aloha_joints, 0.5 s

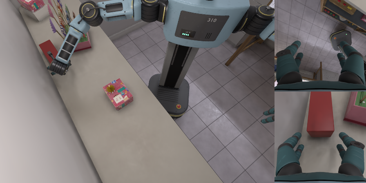R joints 90 81 -123 61 -116 79 32, 277 -761 908, -44 -55 -71, -76 65 -2, 96, tips 19 -56 132, 19 56 131, -19 56 131, -19 -56 131. L joints 89 60 -69 92 -90 111 -80, 489 336 1113, 0 0 -100, -36 -93 0, 100, tips 19 58 131, 19 -58 131, -19 -58 131, -19 58 131. Torso joints 729. Base. Camera 719 -157 1680, -42 -10 -90, -20 98 -2
[1.560, 1.054, -1.197, 1.602, -1.566, 1.929, -1.395, 0.89, 0.019, 0.058, 0.131, 0.019, -0.058, 0.131, -0.019, -0.058, 0.131, -0.019, 0.058, 0.131, 1.570, 1.415, -2.141, 1.065, -2.033, 1.387, 0.556, 0.86, 0.019, -0.056, 0.132, 0.019, 0.056, 0.131, -0.019, 0.056, 0.131, -0.019, -0.056, 0.131, 0.729, 0.000, 0.000, 0.000]

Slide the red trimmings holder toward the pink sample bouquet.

[1.560, 1.054, -1.197, 1.601, -1.566, 1.929, -1.396, 0.90, 0.019, 0.058, 0.131, 0.019, -0.058, 0.131, -0.019, -0.058, 0.131, -0.019, 0.058, 0.131, 1.770, 1.503, -1.986, 1.370, -2.178, 1.776, 0.573, 0.86, 0.019, -0.057, 0.132, 0.019, 0.057, 0.131, -0.019, 0.055, 0.131, -0.019, -0.055, 0.132, 0.729, 0.000, 0.000, 0.000]
